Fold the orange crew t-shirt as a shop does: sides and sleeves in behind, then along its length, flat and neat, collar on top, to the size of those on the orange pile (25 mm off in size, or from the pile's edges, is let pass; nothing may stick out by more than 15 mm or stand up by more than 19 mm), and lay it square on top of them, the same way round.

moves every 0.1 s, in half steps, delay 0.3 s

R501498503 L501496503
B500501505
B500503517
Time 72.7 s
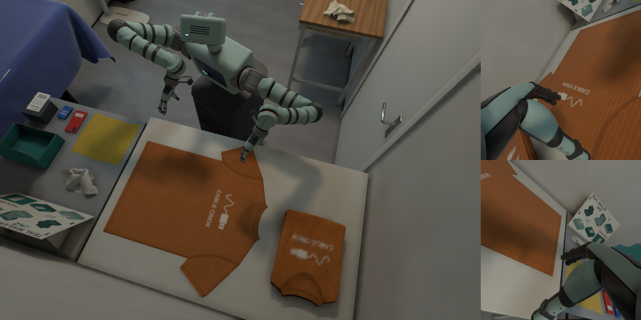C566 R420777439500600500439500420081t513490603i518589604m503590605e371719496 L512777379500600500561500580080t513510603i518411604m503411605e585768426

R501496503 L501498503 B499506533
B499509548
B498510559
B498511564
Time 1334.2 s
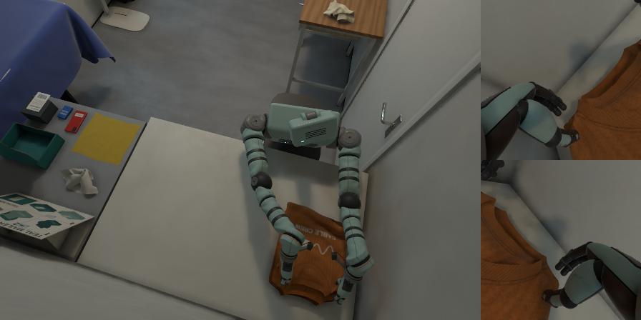C566 R548805257499600497482497402036t513515604i518563605m503563605e526786348 L598805242499600497529503596035t513485605i518437605m503437606e621795329

hold
hold
R500498507
R501498505
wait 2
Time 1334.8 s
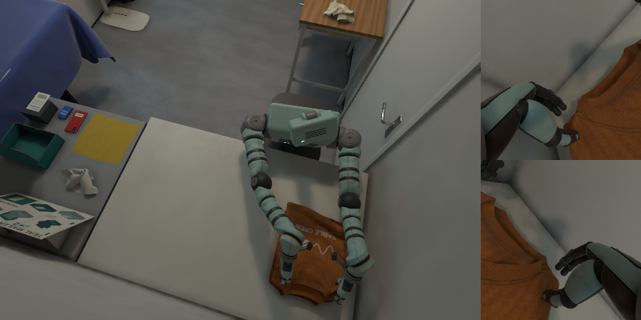C566 R548805257499600497482497402036t513515604i518563605m503563605e526786348 L598805242499600497529503596035t513485605i518437605m503437606e621795329

hold
R496500507 L498500503
R497506505501500498500 L498504503502502501500
R497508505 L498506503
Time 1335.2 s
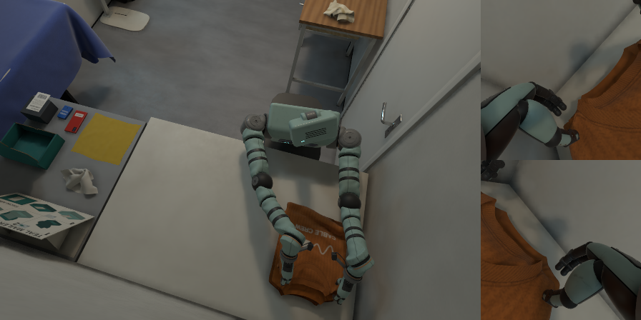C566 R548805257499600497482497402036t513515604i518563605m503563605e526785348 L598805242499600497529503596035t513485605i518437605m503437606e621795329

R499506506 L499506502501500498500
R496506507 L499508502501500498500
R496508507 L498506503
R497508505 L496506502502500501500
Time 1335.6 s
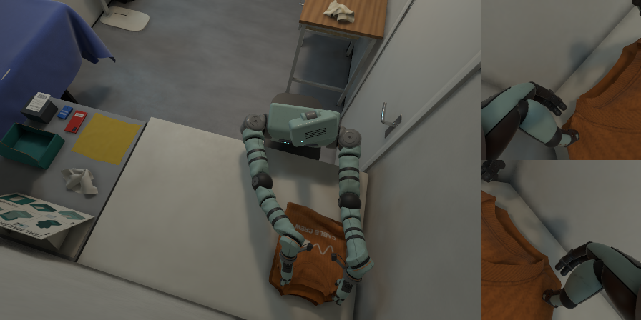C566 R548806257500600497482497402036t513515604i518563605m503563605e526785348 L597806241499600498530502595035t513485605i518437605m503437606e621794329

R497508505503498499500 L498506503
R496506507 L500506504501500498500
R498508508 L499508506503500499500
R498510508 L499508506
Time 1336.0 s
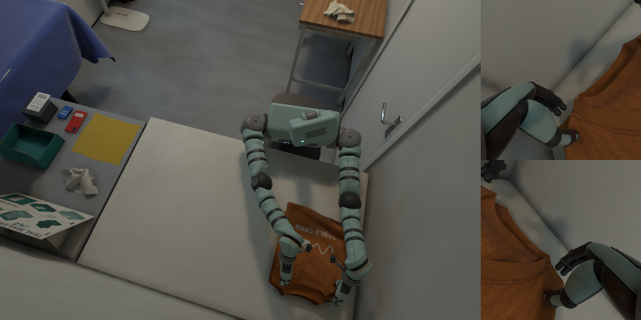C566 R548808256500600498482497402036t513515604i518563605m503563605e526787348 L597809240500600499530501595035t513485605i518437605m503437606e621793329

R498508508503500499500 L500508507501500498500
R498508508 L500508507501500498500
R498508508503500499500 L500508507503500499500
R498508508 L499506506
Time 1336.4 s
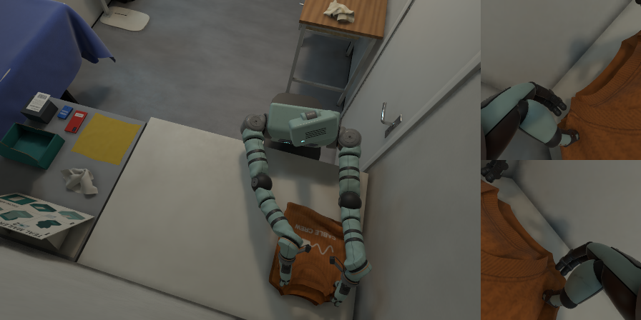C566 R547811256500600499483499402036t513515604i518563605m503563605e526788348 L597811240500600501530499595035t513485605i518437605m503437606e620792329

Rt499500501
hold
hold
R498504508504502500500t500504500i500495500m500495500 L500502507503500499500t500495500i500504500m500505500
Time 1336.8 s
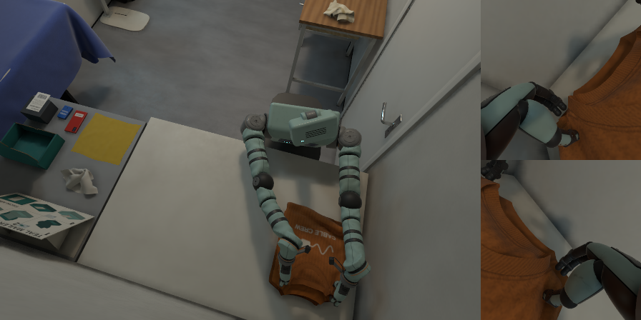C566 R547812257500600501483501402035t513516604i518563605m503563605e527786348 L597813240501600502530498595035t513485605i518437605m503437606e620791329

R497506512507502500500 L501504510508500498500
L503504511508500498500t500499500i501500500m500501500
Rt500505499i500497499 L501504510505500499500t501493499i500504499m500502499e491434508
R497504505502500501500t501513497i500493498m500496499e521476507 L502504508t501485496i500509498m500505498e492446509
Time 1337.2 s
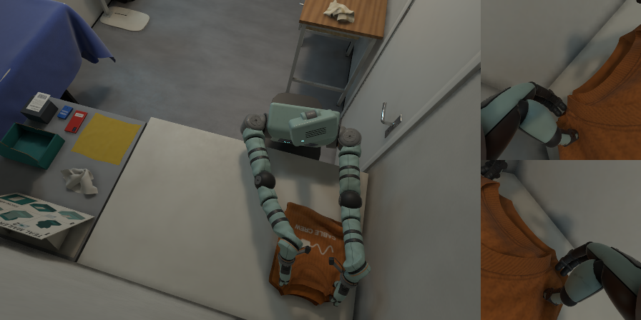C566 R547813257501600504482504402030t513519605i518561605m503561605e529784348 L597813240501600504530495595031t512483604i518439605m503439606e620790329

Rt501518495i500490497m500495498e534464513 Lt502478493i499515496m500508497e496484502
R497502505500500500500t501515496 Lt502480494m500507498
R497502505t500507498i500497500 Lt501491498i500506499
Rt499499501i500501501m500499501 Lt500499501i500501501m500501501
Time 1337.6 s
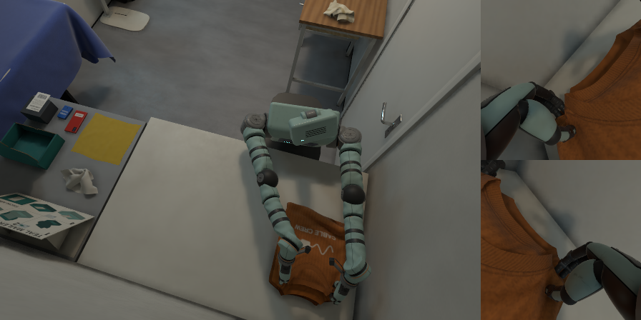C566 R547813258501600505482506402022t514523604i518556604m503558605e532781349 L597813241502600509530491595022t513477604i518443604m503442605e619777331

R498498508t499495502i500503502m500500501 Lt500501501i500500501
Rt499494502 Lt499502501
Rt499495502 Lt499503501
Rt499495502 Lt499504502i500499501
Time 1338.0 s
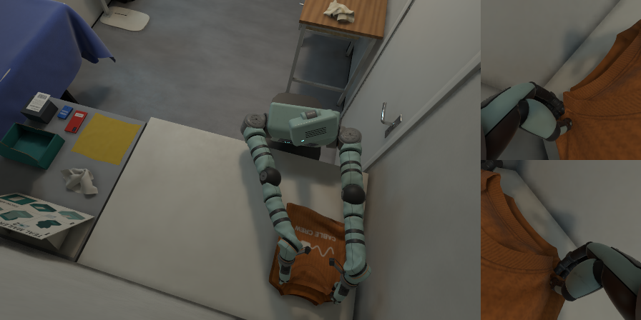C566 R547813257501600506482506402006t514534601i518551603m503554604e534778350 L597813241502600508530491595005t514467602i518449604m503448604e618776331

Rt499498501i500499500m500499500 L499500509t500501501i500501500m500502500e501528494
R499500509t500506498i500494498m500496499e473534491 Lt500493498i500506498m500504499e505564487
R498500511498500499500t501514494i499488496m500494498e456550484 L500500512497500501500t502483493i500513495m501507498
R498500511497500501500t502516494i499488496m500493498e465536489 L500500512496500500500t502483492i499513495m501507497
R498498511497500501500e481518496 L500500512496500500500t502483493m500506498
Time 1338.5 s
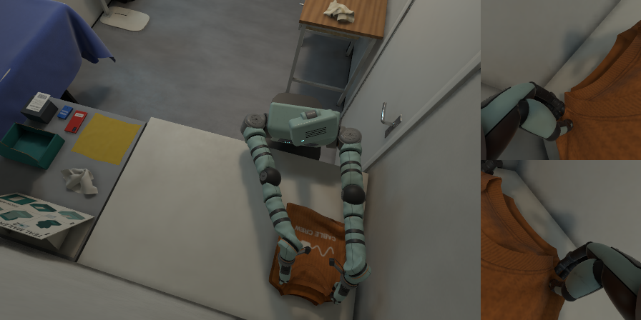C566 R547813257501600506482506402009t514532602i518553605m503554604e534778350 L597813241502600508530492595008t513469603i517448605m503448604e619777331

R498498511t502514494i500490496e492510498 L500500512497500501500
Rt502514493i500488495m500495498e501504503 L501500510
Rt502515493 Lt502484493i500513496m500506498
hold
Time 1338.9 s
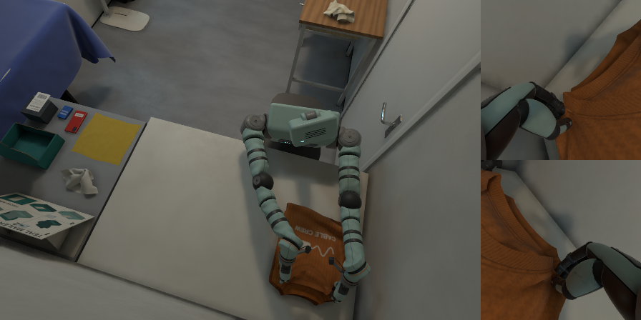C566 R547813258500600504482504402000t513536601i517549604m503549604e527786348 L597813241502600505530494595001t513466602i517451604m504451603e620791329

Ri499487495m501495498 Li500513495m501507498
Lt502482492i500514494
hold
Lm500507497
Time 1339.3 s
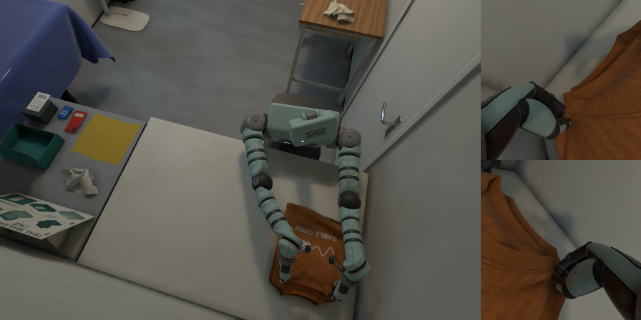C566 R547813258500600504482504402000t513537602i518549604m503549604e526786348 L597813242502600505530495595001t513465602i516451605m503452604e620792329

Rm500494498
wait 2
R499496509498500499500t502516493 L500498507497500501500
R499492509i500486495 L500494507
R498492508497500501500 L500492507497500501500
R498490508 L502490508496500502500
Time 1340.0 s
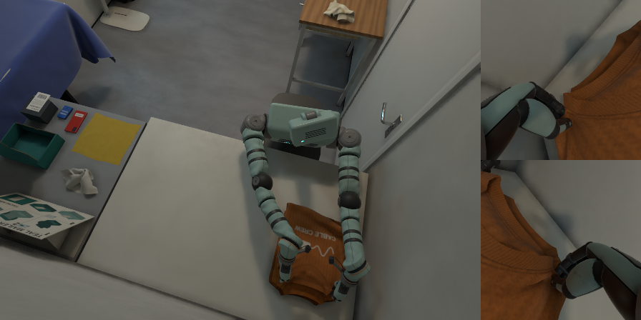C566 R548813258500600504482504402000t513537602i517549604m504548604e527786348 L597813242502600505530495595001t513466603i515452604m503452605e620792329

R498490508497500501500t502517492m500494497 L499490509
R498488508i500485494 L500490507497500501500
R496490507498500499500 L500490507
R499490506496500500500 L499490506497500501500
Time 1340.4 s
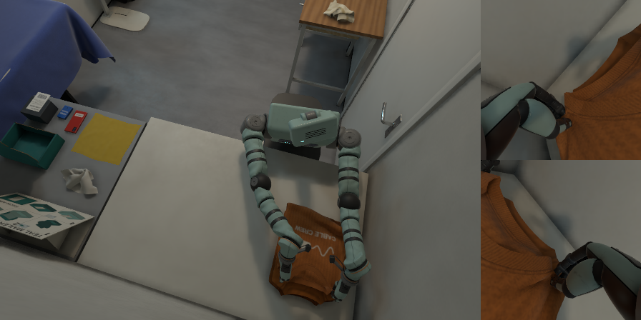C566 R548811258500600502482502402000t513536602i517549605m504548604e525787347 L597812242501600502530498595001t513466603i515452604m503452605e620795329

R499490506m501493498 L499488506
R498490508t502518492 L499488506497500501500
R498488508497498501500 L500488507
R499488506496498500500 L499490506497500501500
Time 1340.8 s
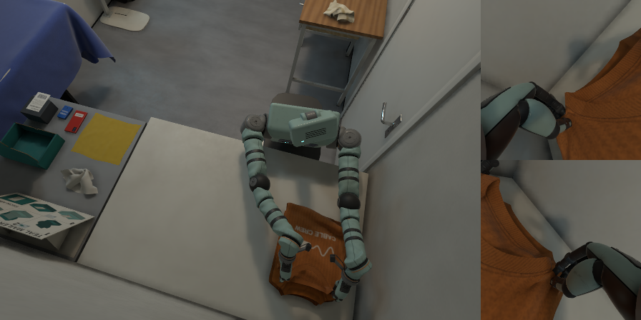C566 R548810258500600499482499402000t513536602i519548605m503548604e524788347 L597810242500600501530499596001t513466603i515452604m503452605e620795329

R498488503496500500500t502519491i497486494m500493497 L500488504495500501500
R498488503 L500486504
R499488506497500501500i498485494 L500486504497500501500
R499488506496500500500 L498488503497500501500
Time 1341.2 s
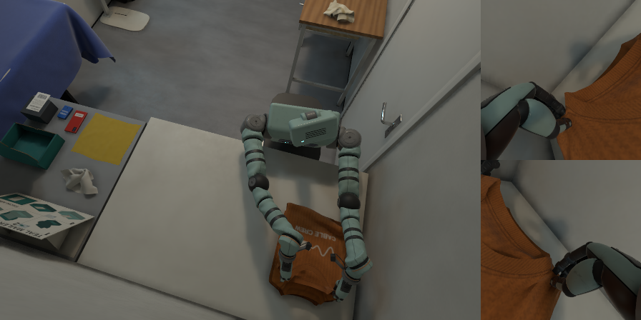C566 R547808258500600497483497402000t513536603i519548605m504547605e523788347 L597808242499600499530502596001t513466603i515452604m503452605e620796329

R496490502496500500500 L498490503496500502500
R496490502497500501500 L498490503495500501500
R496490502497500501500i499485493 L499490502
R497490501495500501500 L499488502497500501500
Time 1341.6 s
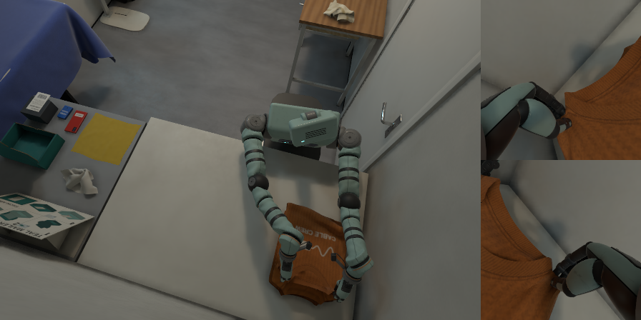C566 R547805257500600495482495402000t512536603i518548605m503546605e522787347 L597806241499600496529504595001t513466603i515452604m503452605e620795329

R497490501 L498488503497500501500
R496490502497500501500 L498490503496500500500
R497492501496500500500 L500492500495500501500
R495494497496500500500 L498494499495500501500
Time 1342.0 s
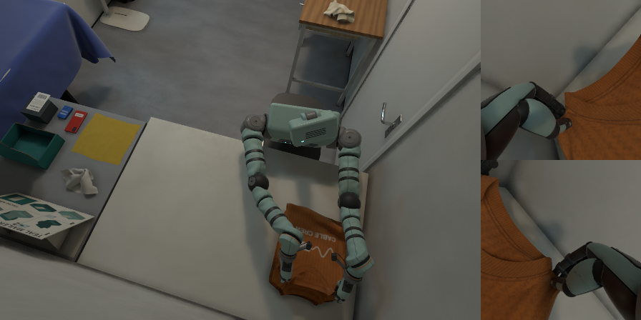C566 R547804256499600492482492402000t513536603i518548605m503546605e522787347 L597804240498600494529507595001t513466603i515452604m503452605e621795329

R496494495495500501500 L497492498495500501500
R497492498495500501500 L497492498495500501500
R496494502 L499494502
hold
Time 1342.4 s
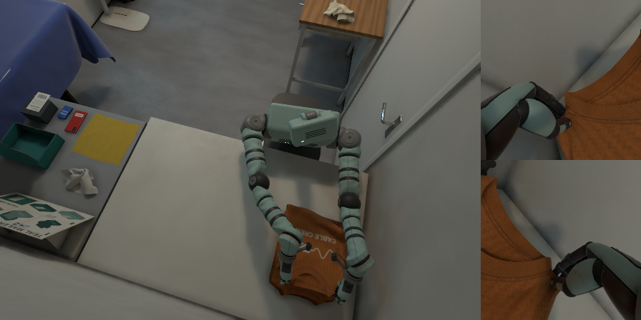C566 R546803254498599489482489402000t513536603i518548605m503546605e523785347 L596803239497599490529511595001t513466603i515452604m503452605e621795329

R499498506
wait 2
R497500505497500501500 L498498503
R495502504 L497500501497500501500
R494502503496500500500 L497500501
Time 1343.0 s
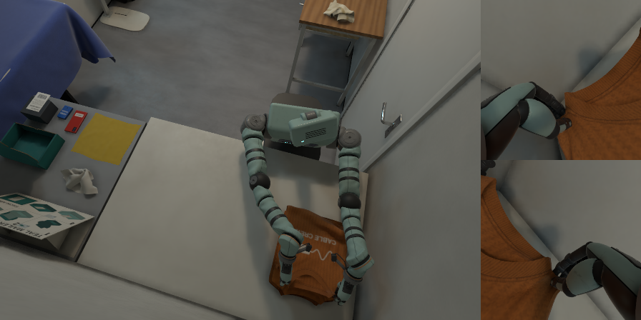C566 R546802253498599487482487402000t513536603i518548605m503546605e524784348 L596802238496599488529512595001t513466603i515452604m503452605e621795329

R494502503 L497500501
R496504502 L497502501
R498506503 L499504502
R500506504 L498504503
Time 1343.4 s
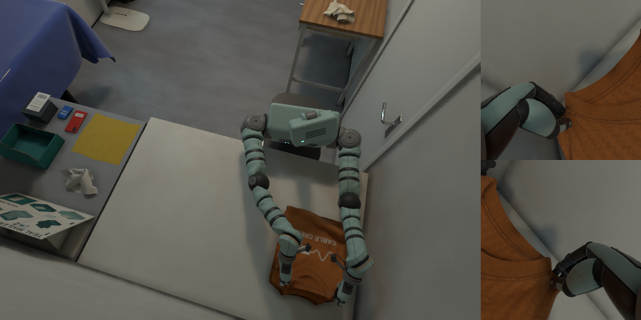C566 R546803253497599485482485403000t513536603i518548605m503546605e522786347 L596803237496599487529513595001t513466603i515452604m503452605e621795329

R498506503 L498504503
R497504505 L499506502
R497504505 L499506502
R498506503 L500504504
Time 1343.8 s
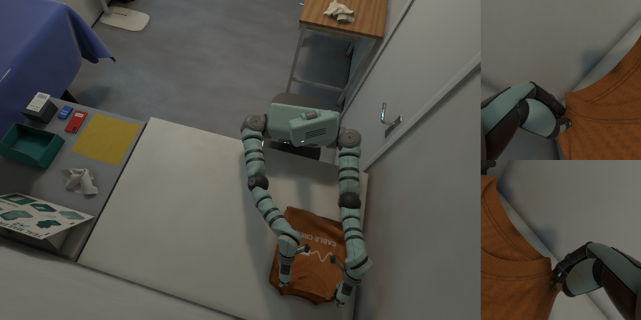C566 R545804252497599485482485403000t513536603i518548605m503546605e522787347 L595804237496599487529513595001t513466603i515452604m503452605e621795329

R500508504 L500506504
R497508505 L500508504
R497508505 L499506506
R497506505 L497506505
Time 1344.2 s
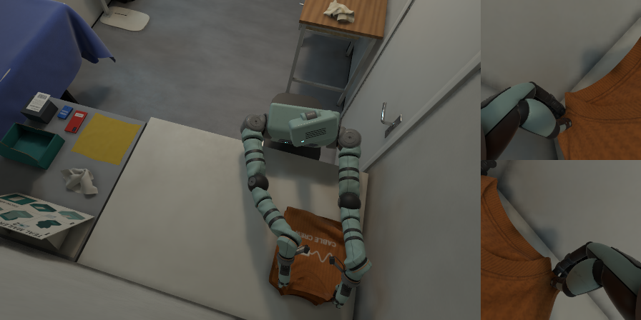C566 R545806251498599485482485403000t513536603i518548605m503546605e522788347 L595806236496599487529513595001t513466603i515452604m503452605e621795329

R497506505503500499500 L498506503
R497506505 L500506504
R499506506 L500504504502500501500
R499506506 L500504504
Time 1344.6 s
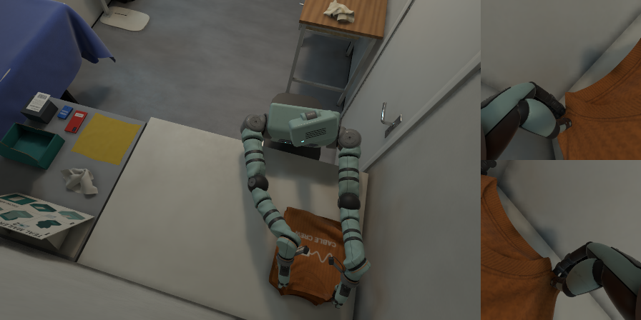C566 R545808251498599485482485403000t513536603i518548605m503546605e522789347 L595808235496599487529513595001t513466603i515452604m503452605e621796329

R499506506 L499504506501500498500
R499506506 L499506506
R498506508 L499504506
L500502504
